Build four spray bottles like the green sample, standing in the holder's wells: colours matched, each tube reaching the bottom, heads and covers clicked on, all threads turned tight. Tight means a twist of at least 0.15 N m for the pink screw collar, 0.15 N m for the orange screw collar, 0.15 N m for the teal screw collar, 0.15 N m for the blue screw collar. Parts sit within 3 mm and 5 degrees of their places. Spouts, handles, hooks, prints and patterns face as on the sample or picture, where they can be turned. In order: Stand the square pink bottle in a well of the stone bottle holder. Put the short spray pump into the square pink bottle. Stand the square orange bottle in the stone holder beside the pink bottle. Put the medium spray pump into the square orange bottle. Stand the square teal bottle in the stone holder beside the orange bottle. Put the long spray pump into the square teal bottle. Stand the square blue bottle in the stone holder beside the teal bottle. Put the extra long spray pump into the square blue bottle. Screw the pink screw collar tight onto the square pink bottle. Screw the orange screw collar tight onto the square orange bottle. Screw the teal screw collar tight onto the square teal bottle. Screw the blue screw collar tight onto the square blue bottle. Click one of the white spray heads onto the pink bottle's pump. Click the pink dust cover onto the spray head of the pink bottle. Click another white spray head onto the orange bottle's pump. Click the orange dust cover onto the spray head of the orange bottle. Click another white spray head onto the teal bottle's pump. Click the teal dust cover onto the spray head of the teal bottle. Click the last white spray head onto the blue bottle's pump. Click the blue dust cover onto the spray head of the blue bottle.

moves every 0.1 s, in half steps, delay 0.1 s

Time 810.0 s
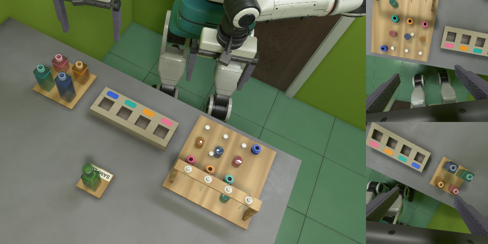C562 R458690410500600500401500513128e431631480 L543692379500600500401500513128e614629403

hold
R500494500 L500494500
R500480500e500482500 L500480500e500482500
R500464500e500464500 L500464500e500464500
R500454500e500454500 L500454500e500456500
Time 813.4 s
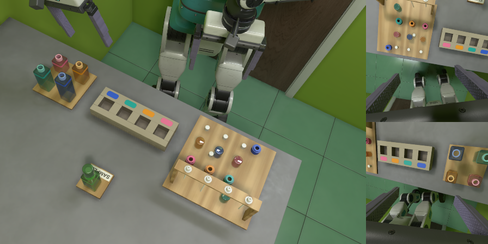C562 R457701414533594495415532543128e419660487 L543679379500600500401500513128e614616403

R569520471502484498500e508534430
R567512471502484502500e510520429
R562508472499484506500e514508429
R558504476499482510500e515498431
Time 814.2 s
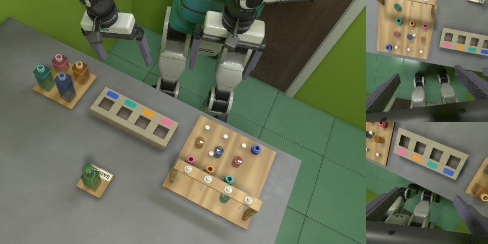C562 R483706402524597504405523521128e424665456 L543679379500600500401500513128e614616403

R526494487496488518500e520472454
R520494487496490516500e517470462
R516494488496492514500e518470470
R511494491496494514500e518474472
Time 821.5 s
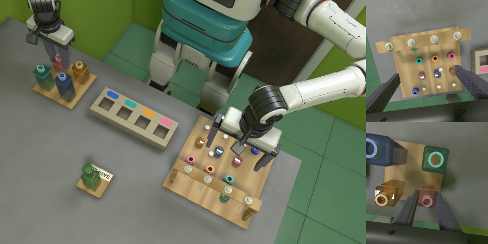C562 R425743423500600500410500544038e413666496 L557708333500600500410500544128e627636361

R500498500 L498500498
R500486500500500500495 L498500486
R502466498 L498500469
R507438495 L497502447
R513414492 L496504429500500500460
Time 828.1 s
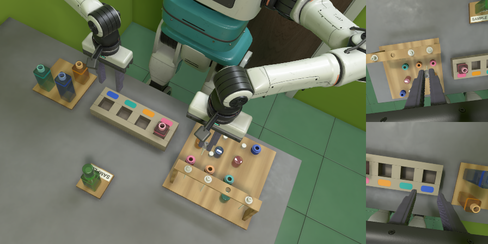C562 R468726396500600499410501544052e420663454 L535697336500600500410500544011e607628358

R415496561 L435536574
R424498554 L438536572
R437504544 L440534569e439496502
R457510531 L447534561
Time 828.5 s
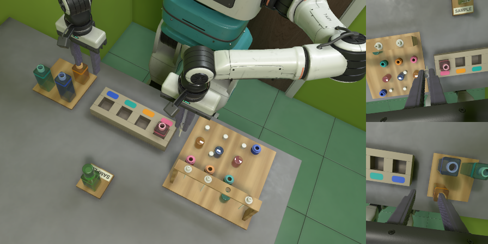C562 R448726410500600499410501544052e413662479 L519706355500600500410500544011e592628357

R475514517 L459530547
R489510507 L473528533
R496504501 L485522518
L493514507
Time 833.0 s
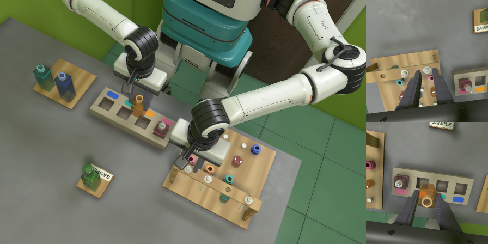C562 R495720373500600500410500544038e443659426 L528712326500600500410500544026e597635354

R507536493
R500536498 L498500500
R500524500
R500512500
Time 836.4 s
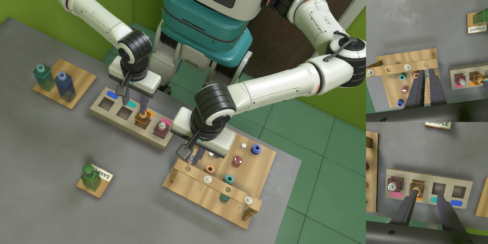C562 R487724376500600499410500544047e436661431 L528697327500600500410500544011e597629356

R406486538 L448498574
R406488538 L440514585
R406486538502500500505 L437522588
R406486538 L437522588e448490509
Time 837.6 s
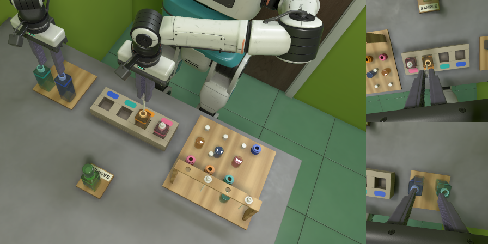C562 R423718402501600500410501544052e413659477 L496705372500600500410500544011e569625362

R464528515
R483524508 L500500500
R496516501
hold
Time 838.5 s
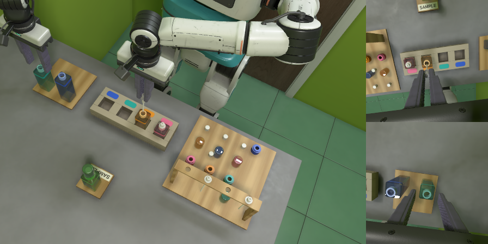C562 R417724405500600500410500544052e413661479 L496705372500600500410500544011e569625362

R500516500 L500530498
R500520500 L500548500
R500522500 L500560500
R500524500 L500568500e489524494
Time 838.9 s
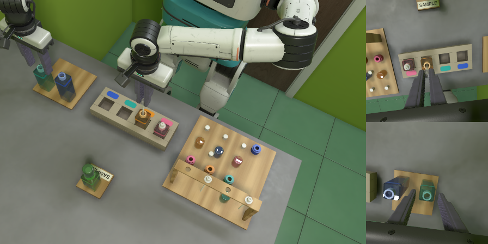C562 R417727405500600500410500544052e413662479 L496713372500600500410500544011e569628361

R500526500 L500566500
R500524500 L500550500
R500520500 L500532500
R500514500 L500520500
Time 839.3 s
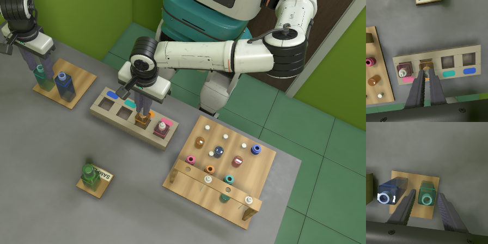C562 R417732404500600500410500544052e413664479 L496726372500600500410500544011e566633360

R500510500 L500512500
R500506500
hold
hold
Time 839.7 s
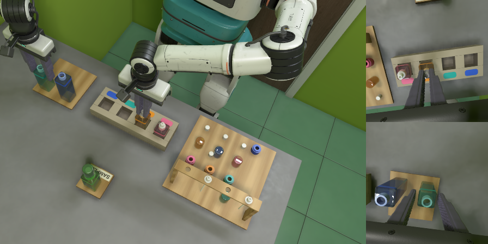C562 R417734405500600500410500544052e413664479 L496728372500600500410500544011e566635360

R500500500500500500481 L500500500500500500510
hold
hold
hold
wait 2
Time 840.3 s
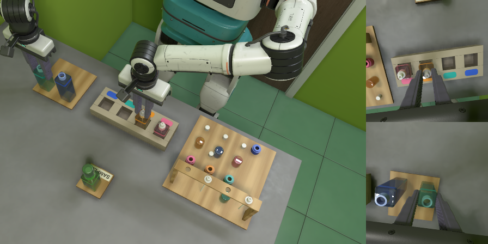C562 R417734405500600500410500544038e413664479 L496728372500600500410500544021e566635360

R500496500500500500495 L500498500
R502486500 L502486498
R502470500 L507470495
R504442499 L525456479
R506416497 L546450460
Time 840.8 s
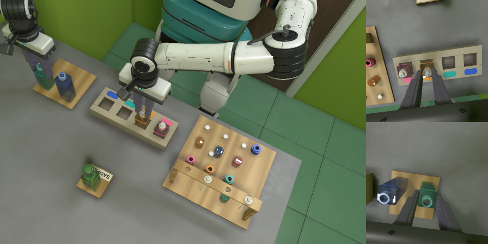C562 R417731405500600500410500544038e413663480 L497725371500600500410500544021e567634360

R511404495500500500500 L564462444
R515402494 L574476433e581488487
R517412494 L580484430e580492491
R523428491e505466480 L580484430500500500505e580498493
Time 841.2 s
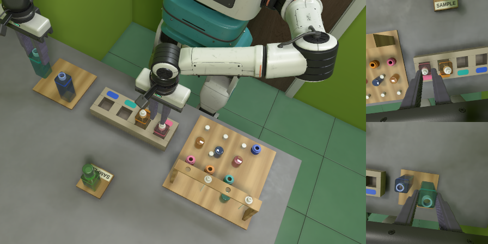C562 R420709403500600499410500544038e413656476 L511716358500600500410500544021e587630356

R547454482 L578484430
R568478473 L578484428
R585494467 L580486428498500498500
R594498462 L580486428
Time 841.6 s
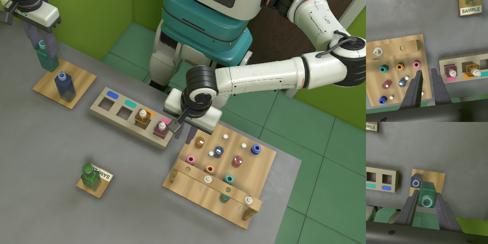C562 R431700399500600500410500544038e415652468 L529712342499600500410499544026e604631356

R598506463 L578486430e557504510
R598512463 L578490430e551504511
R596520465 L578494430
R594524462 L580496428
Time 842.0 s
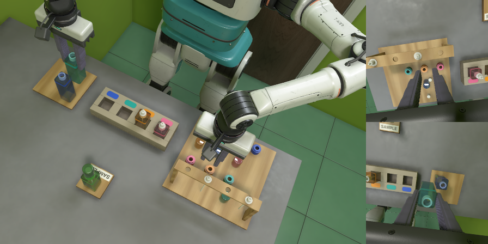C562 R452702391500600500410500544038e420652454 L546710326499600500410499544026e616634357

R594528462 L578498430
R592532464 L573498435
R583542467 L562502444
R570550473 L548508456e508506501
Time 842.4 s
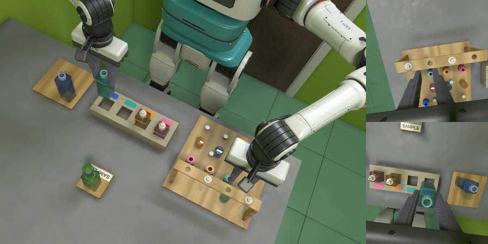C562 R473708382500600500410500544038e429654439 L563709311500600500410499544026e622637358

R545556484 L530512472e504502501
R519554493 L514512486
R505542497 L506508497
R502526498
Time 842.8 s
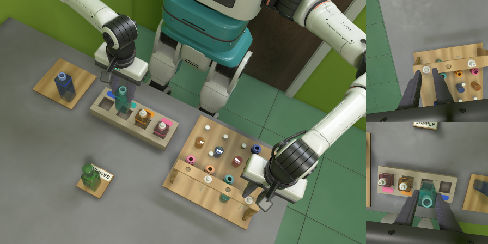C562 R481720379500600500410500544038e432660436 L569712306500600500410500544026e623638358

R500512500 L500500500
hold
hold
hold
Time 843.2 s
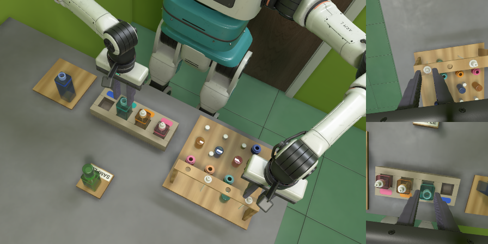C562 R481723379500600500410500544033e432661436 L569712306500600500410500544026e623638358

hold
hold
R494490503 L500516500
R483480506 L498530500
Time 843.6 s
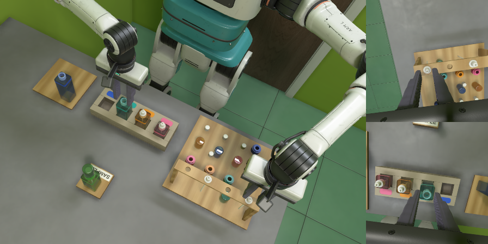C562 R481722379500600500410500544033e432661436 L569712306500600500410500544026e623638358

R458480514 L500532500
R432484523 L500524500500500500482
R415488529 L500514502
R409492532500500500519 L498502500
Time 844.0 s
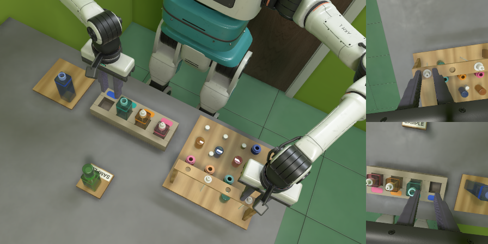C562 R467718384500600500410501544033e425659445 L569718306500600500410500544026e622641358

R409496534 L500486500
R409496534 L500466500
R411494532 L500436500
R415496529 L500410500
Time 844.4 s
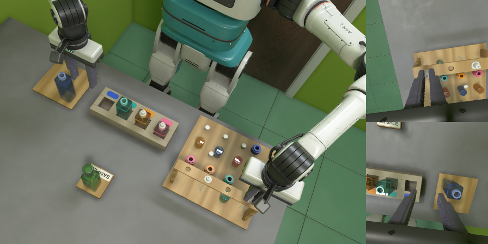C562 R450717390501600499410501544052e418659457 L569713306500600500410500544011e623639358

R430502525 L498396502e491460509
R447508519 L493398507e485456508
R466512512 L473416523
R483512506 L450440542
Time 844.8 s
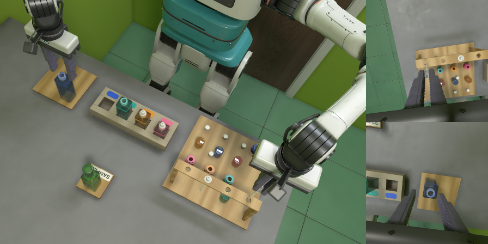C562 R436718395501600500410501544052e415659467 L568691307500600500410500544011e621632360

R494508501 L430468557
L420488566
L416498569e464480499
L416502569e458478498
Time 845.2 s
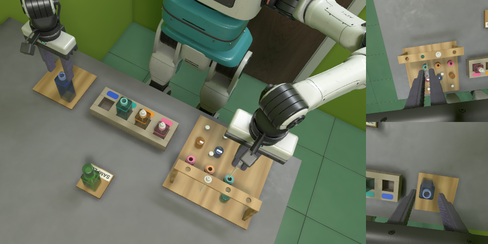C562 R435719396500600500410500544052e415660468 L550685322501600499410501544011e614625360

L414504569e454482498
L414508569e450484497
L416510569e446486499
L416510569e441488500
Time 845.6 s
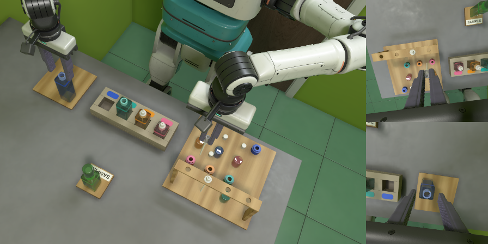C562 R435719396500600500410500544052e415660468 L533686336501600499410501544011e605622360

L416512571e435488503
L414512569e431490505
L416512569e428492508
L416510569e425494514
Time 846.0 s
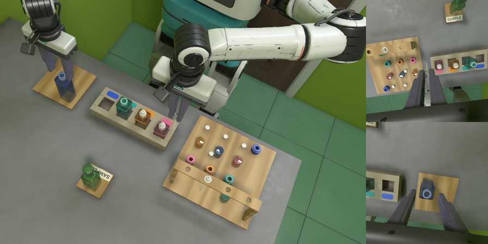C562 R435719396500600500410500544052e415659468 L512689353501600500410501544011e586619361

L416510569e421496517
L416512569e420498521
L416512567e420502525
L421510564e423506530
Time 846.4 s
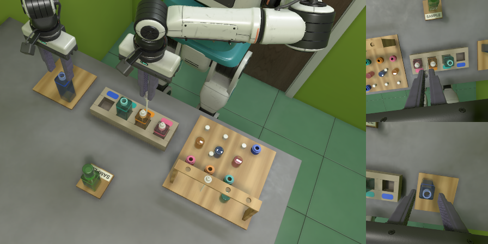C562 R435719396500600500410500544052e415659468 L496691367501600500410501544011e573618365

L432512555e436508528
L448516543e451510522
L468518526e470510512
L484516512e487508504
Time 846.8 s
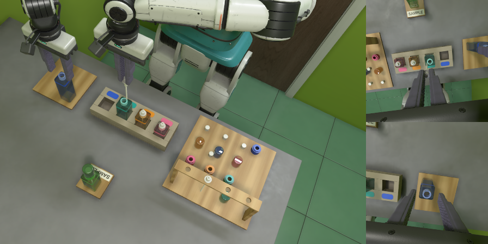C562 R435719396500600500410500544052e415659468 L483694378501600500410501544011e558620371

L495510503e496504499
Le500500500
hold
hold
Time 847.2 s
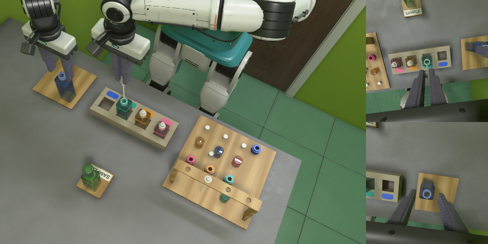C562 R435719396500600500410500544052e415660468 L481696379500600500410500544011e556621372

hold
R500506500 L498514498
R500512500 L498530498
R500516498 L500544500
R500516500 L500552500
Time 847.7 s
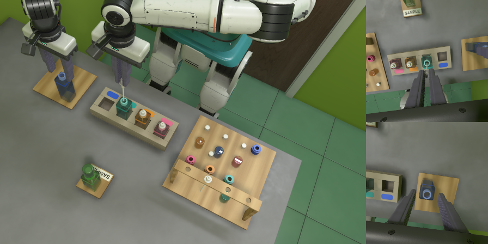C562 R435720396500600500410500544052e415660468 L481699379500600500410500544011e555622371

R500518500 L500558500
R500522500 L500558500
R500524500 L500558500
R500522500 L500556500
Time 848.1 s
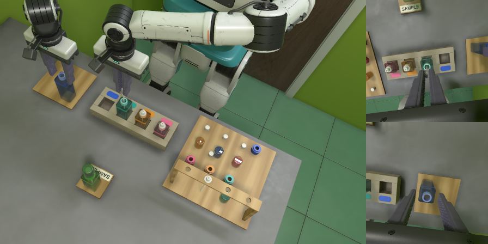C562 R435724396500600500410500544052e415662468 L481712379500600500410500544011e554628369

R500516500 L500546500e494516497
R500512500 L500532502e494508501
R500510500 L500518500
R500508500 L500512500
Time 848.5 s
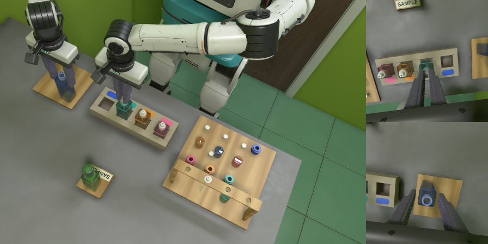C562 R435728396500600500410500544052e415663468 L481722379500600500410500544011e552632369

R500506500
hold
hold
R500500500500500500481 L500502500500500500510
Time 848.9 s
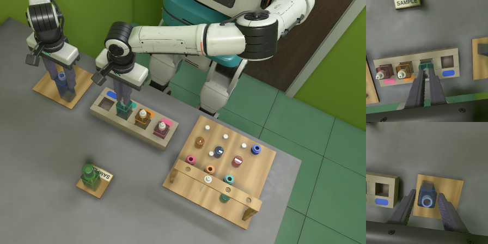C562 R435730396500600500410500544052e415664468 L481723379500600500410500544011e552632368

hold
hold
hold
hold
hold
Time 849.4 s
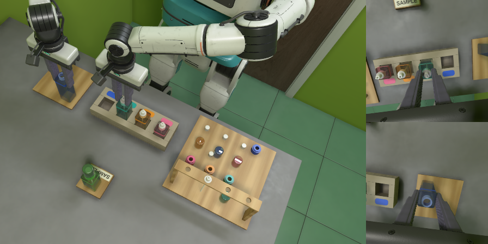C562 R435730396500600500410500544038e415664468 L481723379500600500410500544021e552633368

L502498498
L502486498
R500496500 L507472495
R502484498 L523460477
R508468497 L542454459
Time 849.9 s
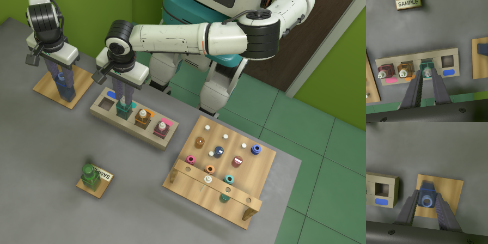C562 R435729396500600500410500544038e415664468 L482720378500600500410500544021e553631368

R532450490 L560468442
R555436483 L570484431
R574434478e517466450 L577494426e575494472
R584436477502500500500 L577494426500500500505e574494478
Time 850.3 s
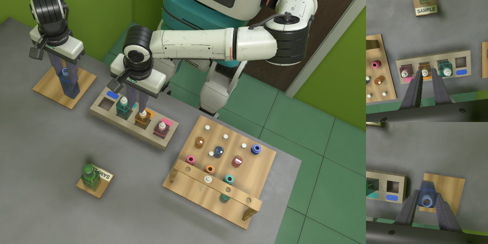C562 R443717393500600499410500544038e417658461 L496713364500600500410500544021e571627361

R586440477 L575492427e571498481
R582446477 L575494427500500498500
R567456481 L575494427
R551472485 L575494425
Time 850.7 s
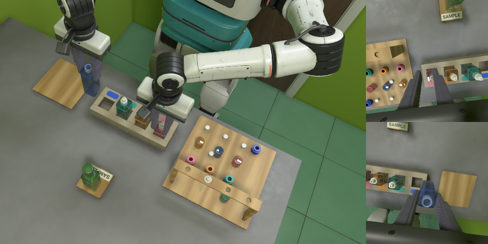C562 R459706388500600500410499544038e421653451 L510712350499600500410500544026e584627358

R529508492 L577492426
R510544497 L575494427e557506498
R502564500 L572494431e550504501
R498564500 L568494433e544508502
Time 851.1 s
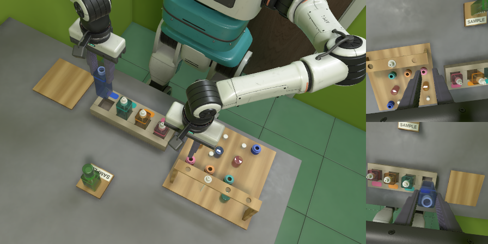C562 R467707386500600501410500544038e424653446 L527711334500600500410500544026e598630356

R500548500 L558500443e534510501
R500528500 L546506456
R500512500 L528510472
R500504500 L514512486
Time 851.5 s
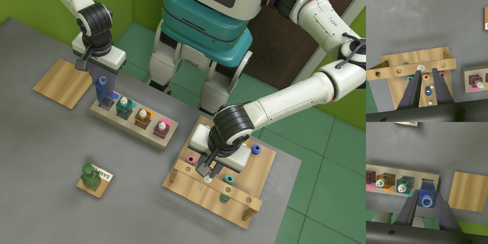C562 R467718386500600500410500544038e423658447 L540710321500600500410500544026e606632356

L505508495
hold
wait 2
R500500500
hold
